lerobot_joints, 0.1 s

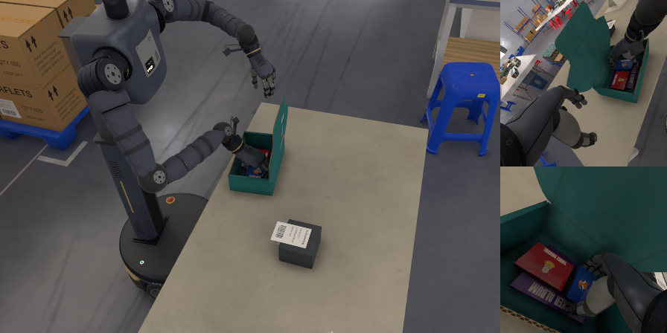R joints 27 24 -67 99 0 -73 69, 471 -56 27, 0 0 -100, 100 0 0, 75, tips 15 3 125, 21 92 125, 4 92 126, -12 92 121, -28 89 109. L joints 22 62 -36 124 58 -60 8, 443 219 201, 0 0 -100, -77 64 0, 59, tips 15 -10 125, 24 -84 126, 7 -84 125, -10 -40 66, -21 -39 60. Torso joints 821. Base. Camera 799 -1213 1264, -20 68 -71, 97 22 -7
{"right_j1.pos": 27.1, "right_j2.pos": 24.0, "right_j3.pos": -67.3, "right_j4.pos": 98.6, "right_j5.pos": -0.5, "right_j6.pos": -72.8, "right_j7.pos": 69.3, "right_grip.pos": 78, "right_thumb_x.pos": 15.5, "right_thumb_y.pos": 2.6, "right_thumb_z.pos": 124.5, "right_index_x.pos": 21.4, "right_index_y.pos": 92.3, "right_index_z.pos": 125.4, "right_middle_x.pos": 3.9, "right_middle_y.pos": 92.4, "right_middle_z.pos": 125.5, "right_ring_x.pos": -12.4, "right_ring_y.pos": 91.9, "right_ring_z.pos": 121.4, "right_little_x.pos": -27.7, "right_little_y.pos": 88.9, "right_little_z.pos": 109.3, "left_j1.pos": 22.0, "left_j2.pos": 61.7, "left_j3.pos": -35.5, "left_j4.pos": 124.3, "left_j5.pos": 57.7, "left_j6.pos": -59.7, "left_j7.pos": 7.8, "left_grip.pos": 62, "left_thumb_x.pos": 15.3, "left_thumb_y.pos": -9.9, "left_thumb_z.pos": 124.7, "left_index_x.pos": 23.9, "left_index_y.pos": -84.3, "left_index_z.pos": 125.5, "left_middle_x.pos": 6.6, "left_middle_y.pos": -84.3, "left_middle_z.pos": 125.3, "left_ring_x.pos": -9.9, "left_ring_y.pos": -40.1, "left_ring_z.pos": 66.1, "left_little_x.pos": -21.3, "left_little_y.pos": -38.9, "left_little_z.pos": 59.9, "t1.pos": 820.8, "forward.pos": 0.0, "left.pos": 0.0, "turn_left.pos": 0.0}

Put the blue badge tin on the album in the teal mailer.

{"right_j1.pos": 27.1, "right_j2.pos": 24.0, "right_j3.pos": -67.3, "right_j4.pos": 98.6, "right_j5.pos": -0.5, "right_j6.pos": -72.8, "right_j7.pos": 69.3, "right_grip.pos": 86, "right_thumb_x.pos": 15.5, "right_thumb_y.pos": -2.4, "right_thumb_z.pos": 124.5, "right_index_x.pos": 21.4, "right_index_y.pos": 96.3, "right_index_z.pos": 125.4, "right_middle_x.pos": 3.9, "right_middle_y.pos": 96.2, "right_middle_z.pos": 125.5, "right_ring_x.pos": -12.4, "right_ring_y.pos": 96.9, "right_ring_z.pos": 121.4, "right_little_x.pos": -27.7, "right_little_y.pos": 95.9, "right_little_z.pos": 106.3, "left_j1.pos": 22.0, "left_j2.pos": 61.7, "left_j3.pos": -35.5, "left_j4.pos": 124.3, "left_j5.pos": 57.7, "left_j6.pos": -59.7, "left_j7.pos": 7.8, "left_grip.pos": 62, "left_thumb_x.pos": 15.3, "left_thumb_y.pos": -9.7, "left_thumb_z.pos": 124.7, "left_index_x.pos": 23.9, "left_index_y.pos": -84.1, "left_index_z.pos": 125.5, "left_middle_x.pos": 6.6, "left_middle_y.pos": -84.5, "left_middle_z.pos": 124.5, "left_ring_x.pos": -9.9, "left_ring_y.pos": -40.2, "left_ring_z.pos": 65.7, "left_little_x.pos": -21.1, "left_little_y.pos": -39.5, "left_little_z.pos": 59.2, "t1.pos": 820.8, "forward.pos": 0.0, "left.pos": 0.0, "turn_left.pos": 0.0}
